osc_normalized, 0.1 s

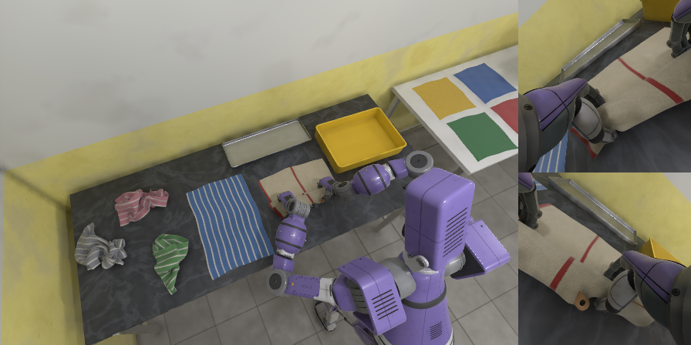R 527 8 37, -2 0 -100, 100 -3 -2, 32, tips 16 23 124, 21 70 125, 4 70 125, -13 70 122. L 530 199 38, -2 -1 -100, -100 1 2, 46, tips 16 -15 124, 21 -75 125, 4 -77 125, -13 -77 122. Base. Camera 98 532 1308, 45 -19 -87, -38 -92 0

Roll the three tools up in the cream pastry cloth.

[-0.003, -0.001, 0.010, 0.003, 0.065, 0.000, 0.65, 0.000, 0.000, 0.000, 0.000, 0.000, 0.000, 0.000, 0.000, 0.000, 0.000, 0.000, 0.000, 0.000, -0.002, 0.017, -0.003, 0.068, 0.004, 0.36, 0.000, 0.000, 0.000, 0.000, 0.000, 0.000, 0.000, 0.000, 0.000, 0.000, 0.000, 0.000, 0.000, 0.000, 0.000]
